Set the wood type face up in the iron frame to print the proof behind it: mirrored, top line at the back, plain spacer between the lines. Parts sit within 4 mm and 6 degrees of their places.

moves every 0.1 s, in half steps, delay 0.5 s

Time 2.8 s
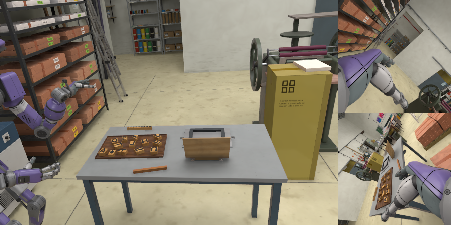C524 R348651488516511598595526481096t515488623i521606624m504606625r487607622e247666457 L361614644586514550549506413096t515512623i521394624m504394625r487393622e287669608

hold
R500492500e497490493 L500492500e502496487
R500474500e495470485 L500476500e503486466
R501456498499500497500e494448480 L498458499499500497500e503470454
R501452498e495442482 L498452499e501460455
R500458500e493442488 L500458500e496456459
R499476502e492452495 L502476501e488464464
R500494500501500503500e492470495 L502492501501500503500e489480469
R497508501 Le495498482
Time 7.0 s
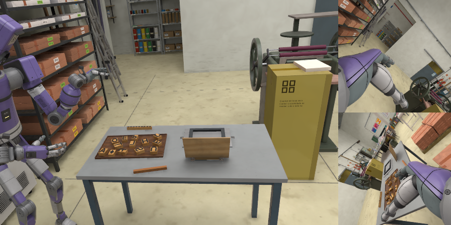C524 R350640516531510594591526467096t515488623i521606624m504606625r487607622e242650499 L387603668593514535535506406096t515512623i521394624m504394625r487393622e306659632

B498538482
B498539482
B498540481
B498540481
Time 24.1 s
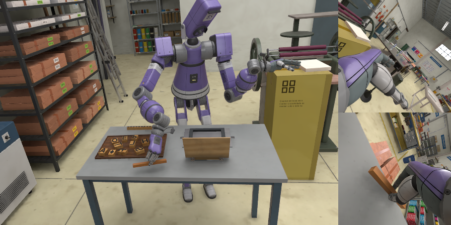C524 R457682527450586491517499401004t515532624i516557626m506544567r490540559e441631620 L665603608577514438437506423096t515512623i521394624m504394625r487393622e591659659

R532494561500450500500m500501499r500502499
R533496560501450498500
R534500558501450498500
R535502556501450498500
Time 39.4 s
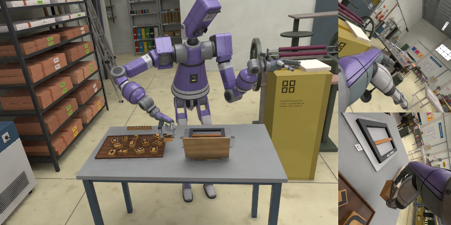C524 R485675567506587452599500513028t515517624i515575626m506545563r490543556e414606634 L665603608577514438437506423096t515512623i521394624m504394625r487393622e591659659

R582500517500452500500
R582504520500450500500
R585506520500450500500
R584510521500452500500
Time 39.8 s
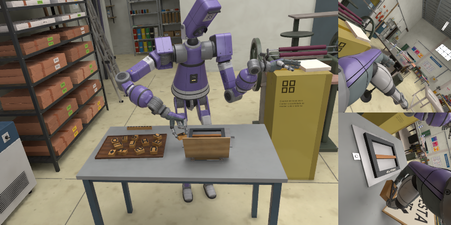C524 R506675570526587458585499552028t515517624i515575626m506545563r490543556e424612624 L665603608577514438437506423096t515512623i521394624m504394625r487393622e591659659

R583514523500454500500e587512454
R580516524500454500500
R575520525500456500500
R565524521499464502500
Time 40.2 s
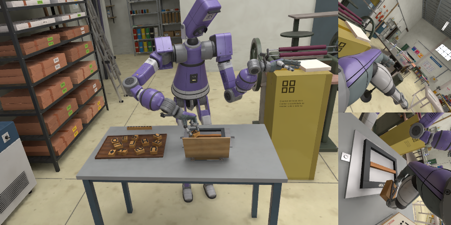C524 R522675574538587468564500576028t515517624i515575626m506545563r490543556e438618613 L665603608577514438437506423096t515512623i521394624m504394625r487393622e591659659

R553526518499470502500
R539524513500478500500
R522518510500488500500
R508508503
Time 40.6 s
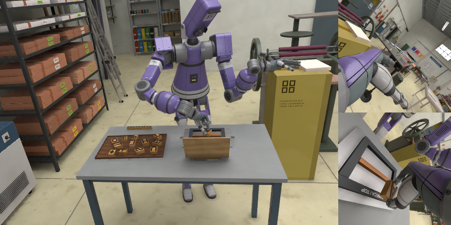C524 R541679580547587484533499594028t515517624i515575626m506545563r490543556e458621605 L665603608577514438437506423096t515512623i521394624m504394625r487393622e591659659

hold
hold
hold
R501512498498500499500
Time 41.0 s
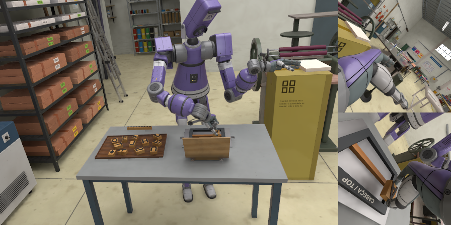C524 R551684584549587494514499599028t515517624i515575626m506545563r490543556e471623603 L665603608577514438437506423096t515512623i521394624m504394625r487393622e591659659

R502522497
R501526498
R501520498
R500514500
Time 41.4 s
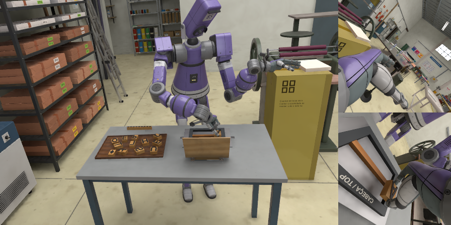C524 R551684584549587494513500599028t515517624i515575626m506545563r490543556e471623603 L665603608577514438437506423096t515512623i521394624m504394625r487393622e591659659

R501508498
R504502498
R507500497t502511499i501489498
R504500498t500504500i500496500
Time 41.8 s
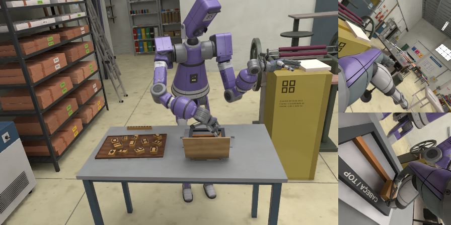C524 R552689583549587493513500599028t515517624i515575626m506545563r490543556e473625604 L665603608577514438437506423096t515512623i521394624m504394625r487393622e591659659

R501502498t500499500i500501500
R498502499t499499500i500501500
Rt499498500i500501500
Rt499497500i500502500
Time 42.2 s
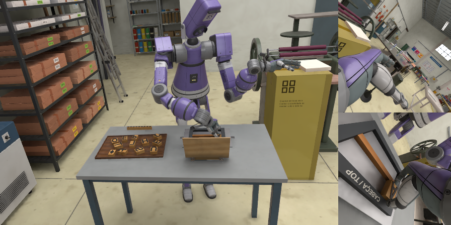C524 R552690583549587493513500599028t515517624i515576626m506545563r490543556e474626604 L665603608577514438437506423096t515512623i521394624m504394625r487393622e591659659

Rt500496500i500504500
Rt500498500i500503500
Rm500499505r500498504
R500498500m500498507r500497506
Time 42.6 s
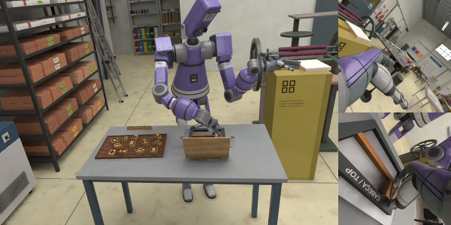C524 R552690583549587493513500599031t515515624i515578626m506545563r490543556e475626604 L665603608577514438437506423096t515512623i521394624m504394625r487393622e591659659

R500486500m500498507r500498507e493490493
R498472499m500500506r500500506e487484491
R493460500501504498500m500501504e476482494
R488452497501510498500m500501503
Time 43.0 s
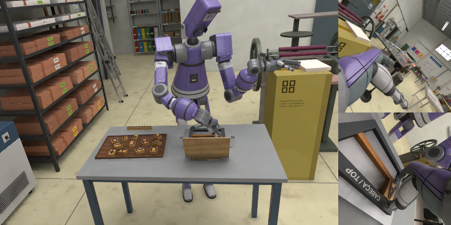C524 R552690583549587493513500599035t515512624i515581626m506544566r490541558e475626604 L665603608577514438437506423096t515512623i521394624m504394625r487393622e591659659

R474458495500520500500r500500501
R462468492502532501500t500498500i500502500
R450476489502542501500
R441482488501548498500
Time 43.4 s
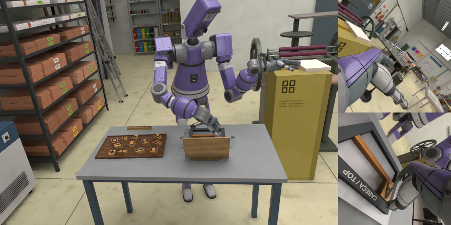C524 R552685583549587493514500599035t515512624i515581626m506543573r490540565e471623603 L665603608577514438437506423096t515512623i521394624m504394625r487393622e591659659

R437488490501550498500
R436492489500552500500e414482537
R438496488500552500500e421478537
R437498487500554500500
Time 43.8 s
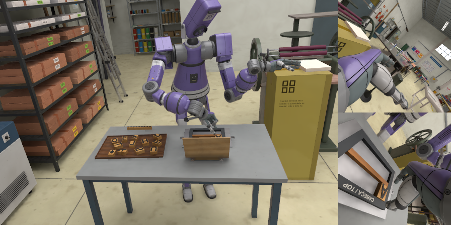C524 R542677580545587480541500591038t514511624i515583626m506544574r490540566e457621605 L665603608577514438437506423096t515512623i521394624m504394625r487393622e591659659

R436500492502554501500
R436500492502554501500
R438500493500554500500
R436500492500554500500
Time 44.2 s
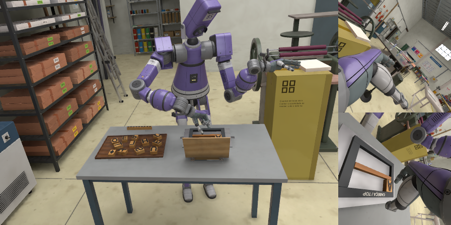C524 R530675577536587466569500573038t514511624i515583626m506544574r490540566e438617613 L665603608577514438437506423096t515512623i521394624m504394625r487393622e591659659

R438500493501554498500
R438502493503554499500
R439500494502554501500
R439500494500554500500
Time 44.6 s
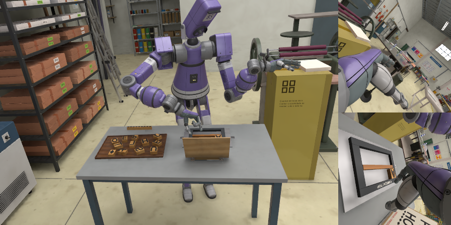C524 R514675575517587454594500535038t514511624i515583626m506544574r490540566e425613622 L665603608577514438437506423096t515512623i521394624m504394625r487393622e591659659

R437500495500556500500
R437502495500556500500
R437500495500556500500
R437500495500556500500
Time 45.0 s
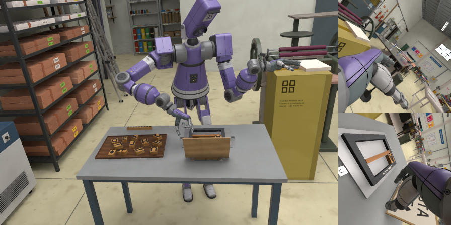C524 R502675574501588452600500501038t514511624i515583626m506544574r490540566e417611632 L665603608577514438437506423096t515512623i521394624m504394625r487393622e591659659

R438500496500554500500
R440500497500554500500
R437500497500554500500
R436500499500554500500
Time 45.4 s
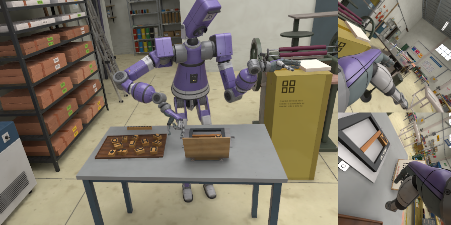C524 R485675573479588457590500456038t514511624i515583626m506544574r490540566e413612640 L665603608577514438437506423096t515512623i521394624m504394625r487393622e591659659

R438502500500554500500e499498502
R438502500502554501500
R435500501502554501500
R434500502500554500500
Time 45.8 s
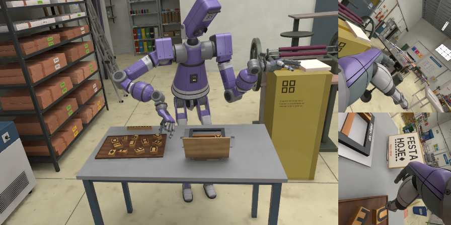C524 R473675572466588467569499427038t514511624i515583626m506544574r490540566e411612645 L665603608577514438437506423096t515512623i521394624m504394625r487393622e591659659

R434500502500554500500
R436500503502554501500
R435502505502554501500
R434502507500554500500
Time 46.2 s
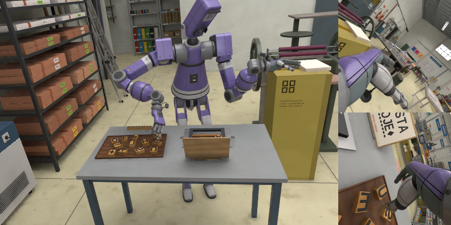C524 R459676573456588484535500406038t514511624i515583626m506544574r490540566e411612645 L665603608577514438437506423096t515512623i521394624m504394625r487393622e591659659

R434500507500554500500
R432500508502554501500
R432502508502552501500
R431506510499554502500
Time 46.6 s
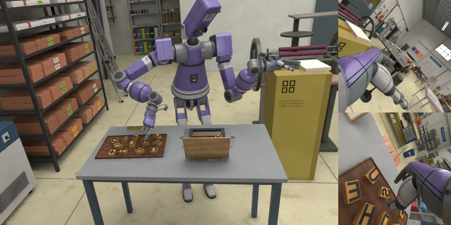C524 R444676575453588503495500400038t514511624i515583626m506544574r490540566e412613645 L665603608577514438437506423096t515512623i521394624m504394625r487393622e591659659

R430512512499554502500
R430516512500554500500e505504492
R434520514500552500500
R434524514502550501500
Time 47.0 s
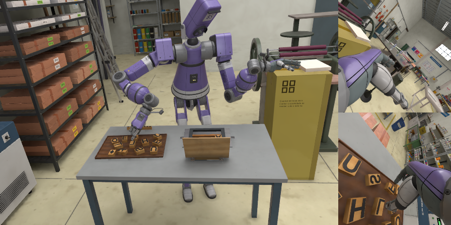C524 R428676577460589523452501412038t514511624i515583626m506544574r490540566e412614645 L665603608577514438437506423096t515512623i521394624m504394625r487393622e591659659

R440532516502546501500
R449534512500538500500
R465532510500528500500
R477528506499518502500
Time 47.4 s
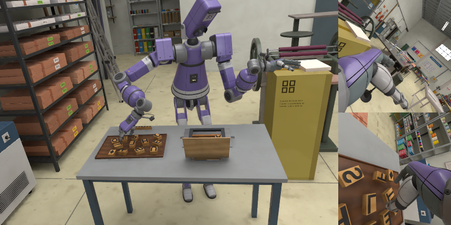C524 R416679580470589535424500435038t514511624i515583626m506544574r490540566e413615643 L665603608577514438437506423096t515512623i521394624m504394625r487393622e591659659

R486518503499510502500
hold
hold
hold
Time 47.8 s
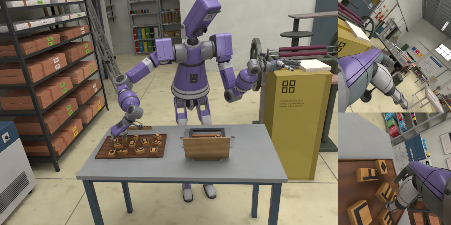C524 R405686584482588543409501459038t514511624i515583626m506544574r490540566e416619642 L665603608577514438437506423096t515512623i521394624m504394625r487393622e591659659

R502506501500498500500
R501512503499498502500
R501516503
R502516501t500503500i500499500
R500512500t500505500i500497500
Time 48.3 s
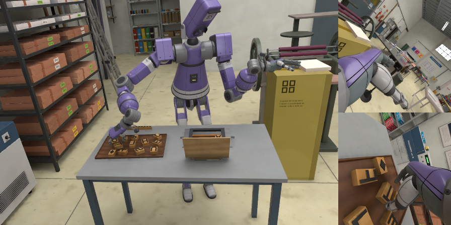C524 R403688584483588544407501464038t514511624i515583626m506544574r490540566e417620641 L665603608577514438437506423096t515512623i521394624m504394625r487393622e591659659

R500508500i500496500
Rt501504500i500496500
Rt501504500i500495500
Ri500495500
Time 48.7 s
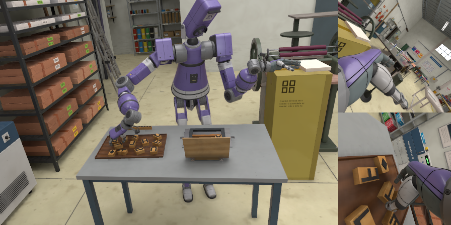C524 R404691584482588543407500463038t514511624i515583626m506544574r490540566e417621642 L665603608577514438437506423096t515512623i521394624m504394625r487393622e591659659

Rt500499500i500498500
Rt500504499i501494499
Rt500510498i501490498m500500497r500500497
R500498500t501514498i501487498
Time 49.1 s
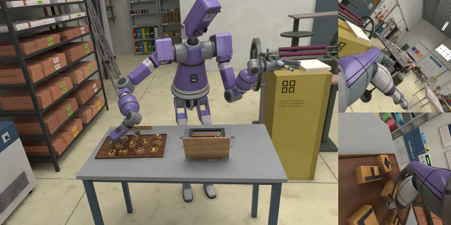C524 R404692584482588543407500463031t515516624i515579626m506544574r490540566e418622642 L665603608577514438437506423096t515512623i521394624m504394625r487393622e591659659

R500484500m500500497r500500497
R501466498500498500500t501514498i501487498m500500497r500500497
R504452498500494500500m500500497
R511446498500490500500m500500497r500500497
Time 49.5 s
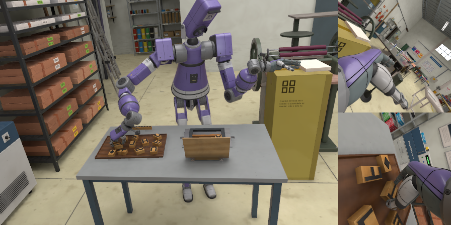C524 R404692584482589543407500463029t515516624i515576625m506544573r490540565e418622642 L665603608577514438437506423096t515512623i521394624m504394625r487393622e591659659

R526452493500480500500
R540460490502470501500m500500497r500501497
R553472489503460499500
R561480487501452498500
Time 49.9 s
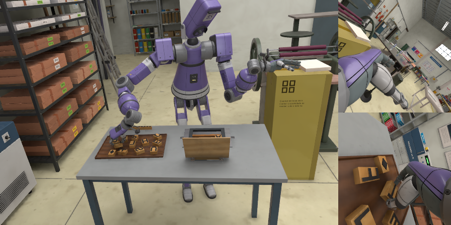C524 R404686584481589543408499461028t515517624i515576625m506544569r490541561e415619642 L665603608577514438437506423096t515512623i521394624m504394625r487393622e591659659

R564486489500446500500m500501497r500501498
R564490489500446500500e491482506
R563494491500448500500
R564496489500446500500
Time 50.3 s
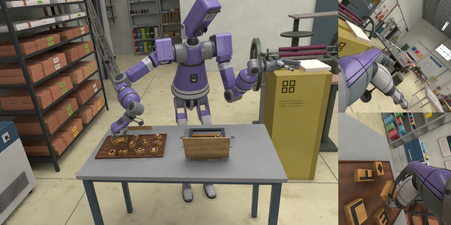C524 R411677582473588538418500442028t515517624i515576625m506544566r490541558e413615644 L665603608577514438437506423096t515512623i521394624m504394625r487393622e591659659

R564500494501448498500
R562500493501448498500
R564500494501446498500
R563500495500446500500
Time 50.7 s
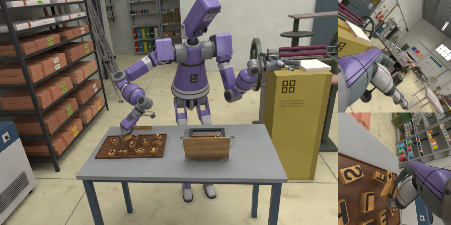C524 R423675580461588526443499418028t515517624i515576625m506545563r490542556e411612645 L665603608577514438437506423096t515512623i521394624m504394625r487393622e591658659

R562500497498446499500
R563502498501446498500
R560500499501446498500
R559500498498446499500
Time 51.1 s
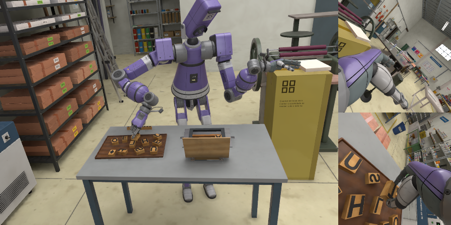C524 R437675577454588509480500402028t515517624i515576625m506545563r490542556e410611647 L665603608577514438437506423096t515512623i521394624m504394625r487393622e591658659

R559500500498446499500
R559500500500446500500
R559500500501446498500
R559500500501446498500
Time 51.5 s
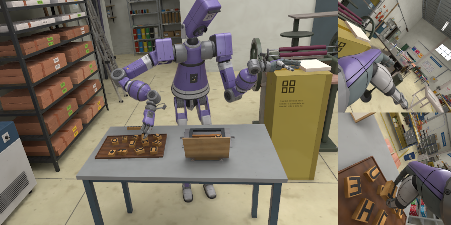C524 R450675576454588491520500402028t515517624i515576625m506545563r490542556e409609648 L665603608577514438437506423096t515512623i521394624m504394625r487393622e591658659

R558500502500448500500
R560500503500446500500
R557500504501446498500
R556500503501446498500
